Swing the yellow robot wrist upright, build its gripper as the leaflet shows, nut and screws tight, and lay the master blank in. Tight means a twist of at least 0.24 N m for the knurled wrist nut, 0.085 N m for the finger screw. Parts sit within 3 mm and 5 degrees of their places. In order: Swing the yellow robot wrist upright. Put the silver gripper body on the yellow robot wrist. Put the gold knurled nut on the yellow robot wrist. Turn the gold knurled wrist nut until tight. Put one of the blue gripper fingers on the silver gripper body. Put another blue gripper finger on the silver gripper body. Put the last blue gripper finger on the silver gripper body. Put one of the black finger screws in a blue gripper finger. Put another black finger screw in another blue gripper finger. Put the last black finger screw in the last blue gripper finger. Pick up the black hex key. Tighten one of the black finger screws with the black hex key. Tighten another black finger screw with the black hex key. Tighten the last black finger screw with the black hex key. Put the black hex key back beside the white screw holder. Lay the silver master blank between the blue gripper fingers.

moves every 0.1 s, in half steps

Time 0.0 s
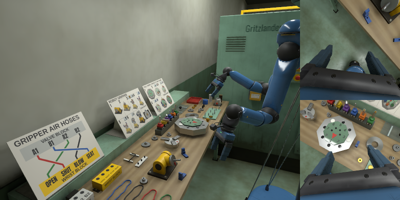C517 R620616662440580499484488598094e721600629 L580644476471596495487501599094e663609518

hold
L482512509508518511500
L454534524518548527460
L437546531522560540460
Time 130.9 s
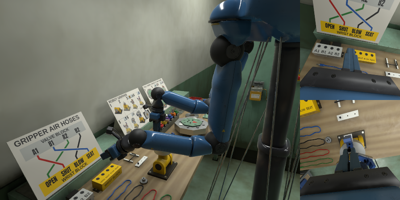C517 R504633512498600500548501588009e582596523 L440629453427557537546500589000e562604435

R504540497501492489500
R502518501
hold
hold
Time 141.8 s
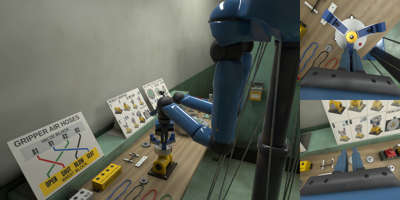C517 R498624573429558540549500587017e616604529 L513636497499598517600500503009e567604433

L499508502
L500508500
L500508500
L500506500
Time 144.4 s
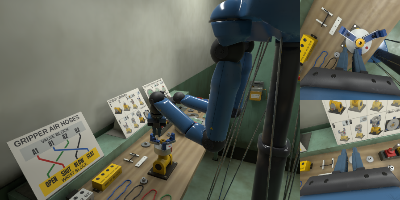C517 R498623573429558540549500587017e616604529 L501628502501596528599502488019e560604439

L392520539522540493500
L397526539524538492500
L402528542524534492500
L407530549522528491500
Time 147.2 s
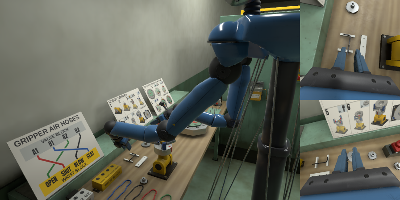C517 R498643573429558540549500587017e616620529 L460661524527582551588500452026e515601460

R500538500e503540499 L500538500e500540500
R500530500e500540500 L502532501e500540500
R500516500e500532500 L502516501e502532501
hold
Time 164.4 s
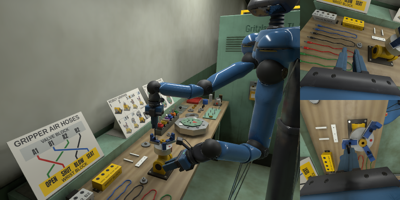C517 R502622513500600500590500455004e576572540 L511639445426557535543500590020e621629462

R502502501500616500500
R500502500500616500500
R500502500499614497500
R500504500499614497500
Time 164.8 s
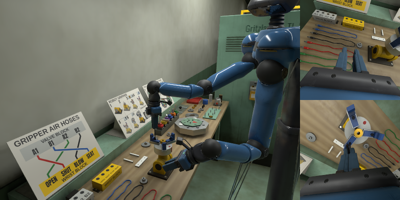C517 R502622513501600499523499403004e576572541 L511639445426557535543500590020e621629462

R500504500500616500500
R503504499500616500500
R501504498500616500500
R500504500501614498500
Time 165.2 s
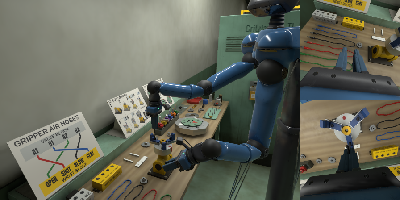C517 R502623513500600500440500420004e576573541 L511639445426557535543500590020e621629462

R500504500499616497500
R500504500498616499500
R500504500500614500500
R500504500500614500500
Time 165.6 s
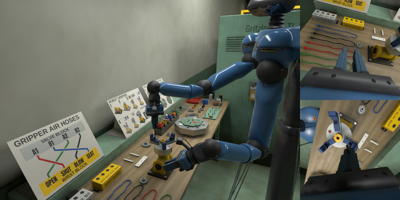C517 R502623513500600499400500494004e576573541 L511639445426557535543500590020e621629462

R500504500501616498500
R500504500501616498500
R500504500500616500500
R500504500500608500500
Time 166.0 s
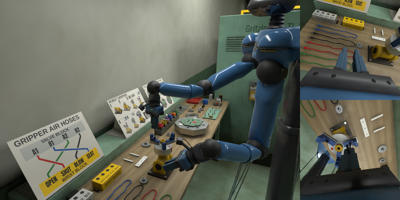C517 R502623513500600499432501573004e576573541 L511639445426557535543500590020e621629462

R500504500500566500500
R500504500500522500500
hold
hold
R500494500
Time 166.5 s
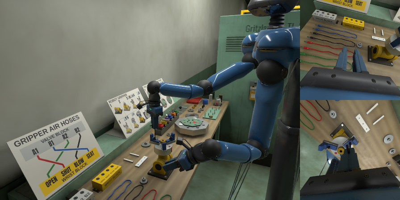C517 R502623513500600499447501585004e576573541 L511639445426557535543500590020e621629462

R500488500500492500500
R500488500500450500500
R502492501500406500500
R503496499500388500500
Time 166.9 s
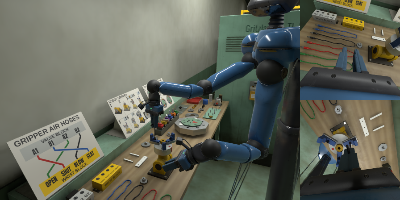C517 R502621513500600500420501560004e576572541 L511639445426557535543500590020e621629462

R501498498500384500500
R500500500500382500500
R500500500497384501500
R500500500498384499500
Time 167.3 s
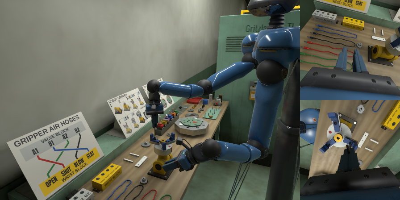C517 R502621513500600499403500477004e576572541 L511639445426557535543500590020e621629462

R502500501500382500500
R502498501499382502500
R502498501499384502500
R500500500500384500500
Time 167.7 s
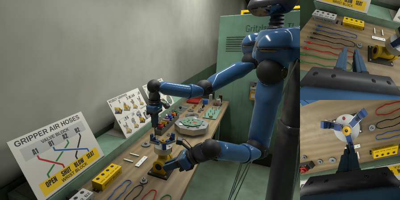C517 R502621513500600499457499410004e576573541 L511639445426557535543500590020e621629462

R500500500500384500500
R500498500500382500500
R500498500500382500500
R500500500500384500500
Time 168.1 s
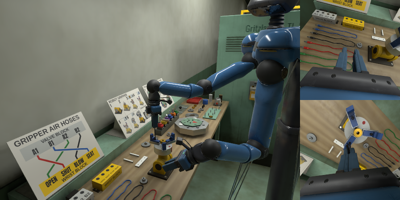C517 R502621513501600500543499410004e576572540 L511639445426557535543500590020e621629462

R502500501499384502500
R502498501499382502500
R500498500500384500500
R500500500500384500500
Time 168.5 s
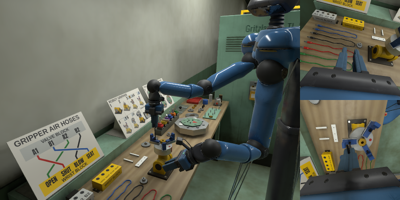C517 R502621513501600500597499475004e576572540 L511639445426557535543500590020e621629462

R500500500499382502500
R500500500499382502500
R500498500500384500500
R500500500500384500500
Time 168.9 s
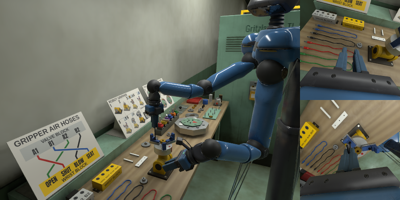C517 R502621513501600500580500560004e576572540 L511639445426557535543500590020e621629462

R500500500499390502500
R500508500499432502500
R502514501500476500500
R502510501
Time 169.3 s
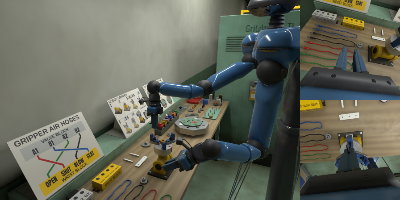C517 R502623513500600500539500592004e576573541 L511639445426557535543500590020e621629462

hold
hold
R500504500500550500500
R500504500501600498500
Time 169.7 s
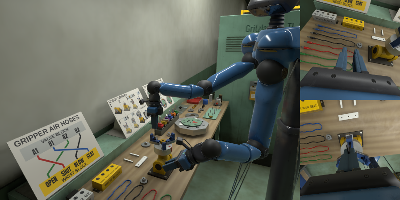C517 R502623513500600500552500586004e576573541 L511639445426557535543500590020e621628462

R500504500501616498500
R502504501500618500500
R502504501500618500500
R502504501501618498500
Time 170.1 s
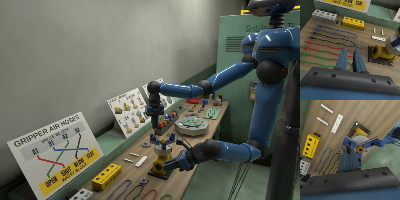C517 R502623513500600500599500515004e576573541 L511639445426557535543500590020e621629462

R500504500501620498500
R500504500501620498500
R502504501500618500500
R502504501500618500500
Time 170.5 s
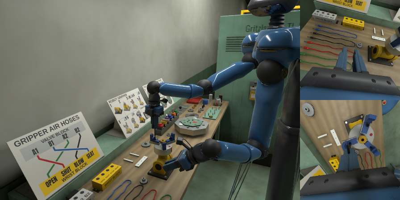C517 R502623513500600500574500433004e576573541 L511639445426557535543500590020e621629462

R500504500498620499500
R500504500499620497500
R501504498501618498500
R501504498501618498500
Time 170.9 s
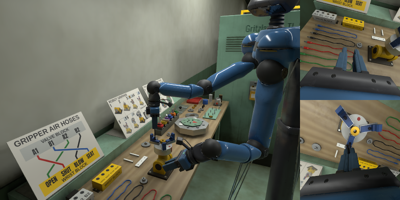C517 R502623513501600500495500400004e576572541 L511639445426557535543500590020e621629462

R501504498500618500500
R502504501500618500500
R502504501500618500500
R500504500498620499500
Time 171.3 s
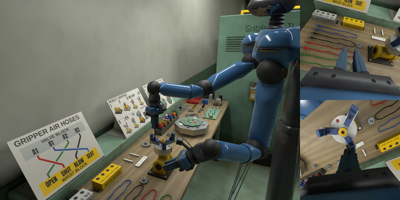C517 R502623513500600500419500441004e576573541 L511639445426557535543500590020e621629462

R500504500499620497500
R500504500501618498500
R500504500500618500500
R500504500500620500500
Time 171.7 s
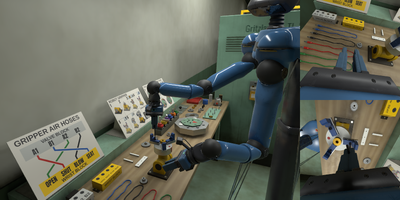C517 R502623513500600499403500525004e576573541 L511639445426557535543500590020e621629462

R500504500500620500500
R500504500501610498500
R500504500501568498500
R502504501500526500500
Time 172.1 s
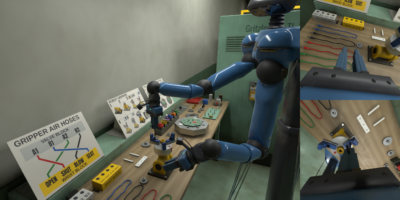C517 R501623513500600500445501583004e576572541 L511639445426557535543500590020e621629462

hold
hold
R500496500
R500488500501492498500
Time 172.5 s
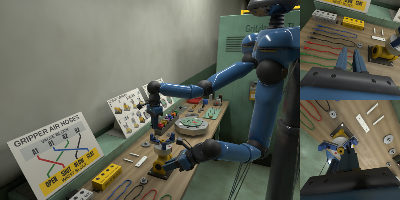C517 R502623513500600499447501585004e576573541 L511639445426557535543500590020e621629462

R500488500500450500500
R503494499500408500500
R503498499500388500500
R500498500500384500500
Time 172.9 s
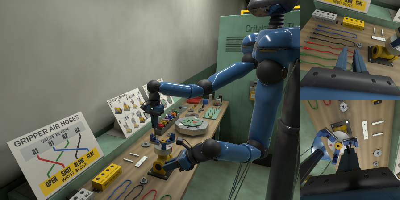C517 R502621513501600500409501542004e576572540 L511639445426557535543500590020e621629462

R500498500497384501500
R500498500497382501500
R502500501500382500500
R502500501500384500500
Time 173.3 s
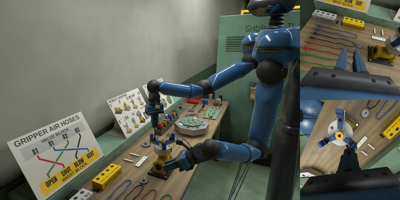C517 R502621513501600499410500456004e576572541 L511639445426557535543500590020e621629462

R500500500500384500500
R500498500500384500500
R502498501499382502500
R502500501499382502500
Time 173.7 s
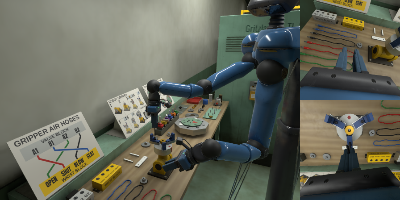C517 R502621513501600499478499403004e576572541 L511639445426557535543500590020e621629462

R499500502500384500500
R500500500500384500500
R500498500500384500500
R500500500500382500500
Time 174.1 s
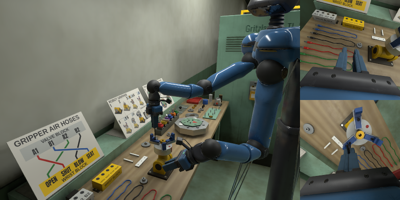C517 R502621513501600500561499421004e576572541 L511639445426557535543500590020e621629462

R500498500499382502500
R502500501499384502500
R502500501500384500500
R500500500500382500500
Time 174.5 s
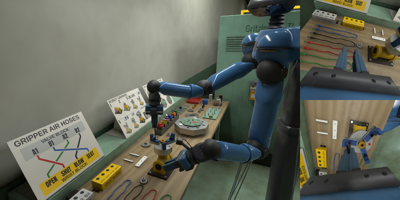C517 R502621513501600500600499497004e576572541 L511639445426557535543500590020e621629462

R500498500499382502500
R500498500499384502500
R500500500500384500500
R500500500500390500500
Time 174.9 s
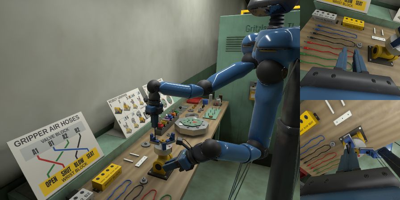C517 R502621513500600500565500576004e576572541 L511639445426557535543500590020e621629462

R500506500500432500500
R500514500500476500500
hold
hold
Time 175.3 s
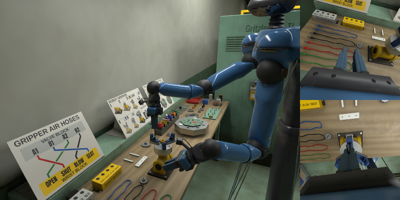C517 R501623513500600500539500592005e576572541 L511639445426557535543500590020e621628462

R502504501500550500500
R502504501500600500500
R502504501500616500500
R500504500501618498500
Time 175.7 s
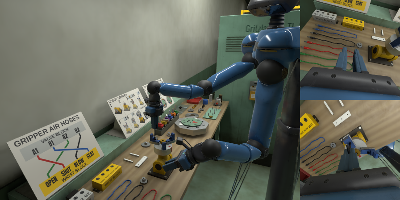C517 R502623513500600500583500556004e576573541 L511639445426557535543500590020e621629462

R501504498501618498500
R503504499500618500500
R502504501500618500500
R500504500499620497500
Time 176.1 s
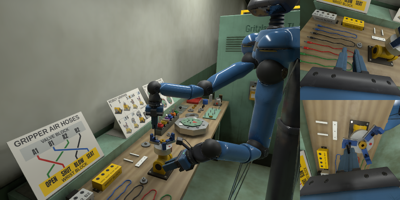C517 R502623513500600500596500471004e576573541 L511639445426557535543500590020e621629462

R500504500499620497500
R503504499500618500500
R503504499500618500500
R501504498499618497500
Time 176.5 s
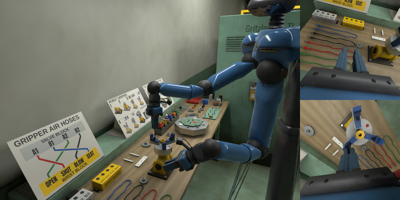C517 R502623513500600500538500407004e576573541 L511639445426557535543500590020e621629462

R500504500499618497500
R502504501500618500500
R503504499500620500500
R501504498501620498500
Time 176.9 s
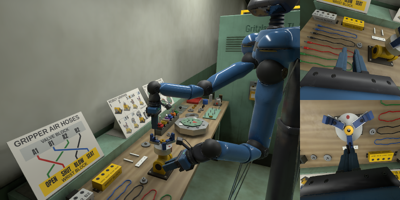C517 R502623513500600500452500412004e576573541 L511639445426557535543500590020e621629462

R500504500499618497500
R500504500498618499500
R500504500500620500500
R501504498501618498500
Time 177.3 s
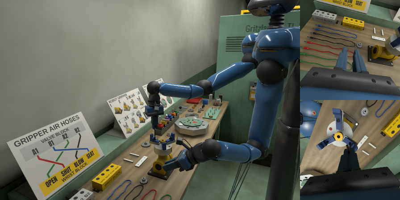C517 R502623513500600499402500482004e576573541 L511639445426557535543500590020e621629462

R500504500501618498500
R502504501500620500500
R502504501500620500500
R500504500500610500500
